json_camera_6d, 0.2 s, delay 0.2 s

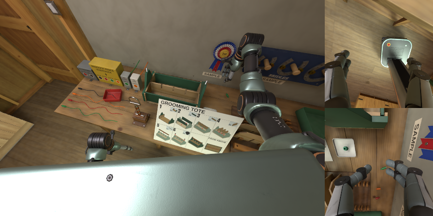R 414 -200 724, 0 47 88, 22 -86 46, 32, tips 0 -25 145, 12 24 146, -12 24 146. L -267 256 675, 0 50 87, 100 -5 3, 126, tips 0 75 145, 12 -74 147, -12 -74 147. Base. Camera 742, 0 -50 -87
{"right": {"position": [0.414, -0.200, 0.724], "rotation": [-0.975, -0.200, 0.102, 0.224, -0.861, 0.457], "gripper": 0.032, "thumb": [0.000, -0.025, 0.145], "index": [0.012, 0.024, 0.146], "middle": [-0.012, 0.024, 0.146]}, "left": {"position": [-0.267, 0.256, 0.675], "rotation": [-0.062, -0.865, 0.497, 0.998, -0.053, 0.033], "gripper": 0.126, "thumb": [0.000, 0.075, 0.145], "index": [0.012, -0.074, 0.147], "middle": [-0.012, -0.074, 0.147]}, "base": [0.000, 0.000, 0.000]}

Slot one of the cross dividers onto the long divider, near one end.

{"right": {"position": [0.502, -0.140, 0.706], "rotation": [-0.978, -0.182, 0.102, 0.209, -0.861, 0.464], "gripper": 0.032, "thumb": [0.000, -0.024, 0.145], "index": [0.012, 0.024, 0.146], "middle": [-0.012, 0.023, 0.146]}, "left": {"position": [-0.267, 0.256, 0.675], "rotation": [-0.062, -0.865, 0.497, 0.998, -0.053, 0.032], "gripper": 0.126, "thumb": [0.000, 0.075, 0.145], "index": [0.012, -0.074, 0.147], "middle": [-0.012, -0.074, 0.147]}, "base": [0.000, 0.000, 0.000]}
